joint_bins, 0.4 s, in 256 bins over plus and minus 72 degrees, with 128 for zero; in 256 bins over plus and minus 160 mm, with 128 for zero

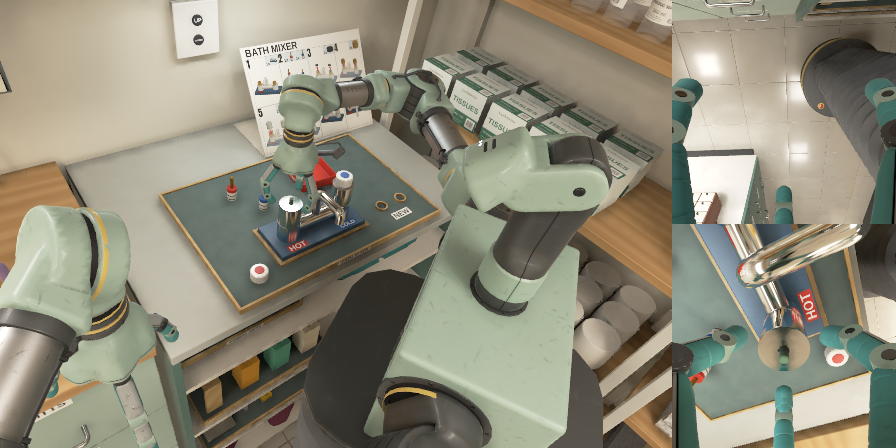R joints 96 57 -87 116 -123 117 100, 434 -285 153, 0 1 -100, -16 99 1, 71, tips 0 -44 146, 37 22 147, -38 22 147. L joints 116 54 -88 121 -110 126 -64, 379 247 271, 0 0 -100, 0 -100 0, 142, tips 0 82 147, 71 -41 147, -71 -41 147. Torso joints 373. Base. Camera 115 401 818, 21 -69 -69, -90 -42 14

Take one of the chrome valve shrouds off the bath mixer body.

127 128 128 128 128 127 129 125 128 130 128 126 127 128 130 127 128 128 128 128 128 128 128 128 255 128 128 128 128 128 128 128 128 128 128 128 128 128
